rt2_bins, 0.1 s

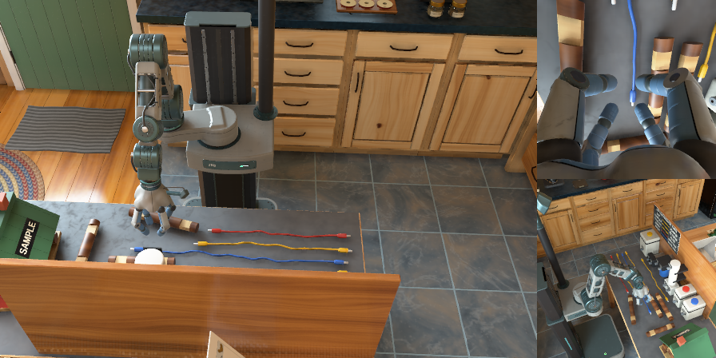R 435 -169 95, 17 -4 -99, 66 -74 14, 42, tips 0 -30 157, 30 0 158, 0 31 158, -30 0 158. Base. Camera 1458 170 1401, -68 0 -73, -1 100 1

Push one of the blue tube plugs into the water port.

0 128 110 129 127 125 128 188 128 128 128 128 128 128 128 128 128 128 128 128 128 128 128
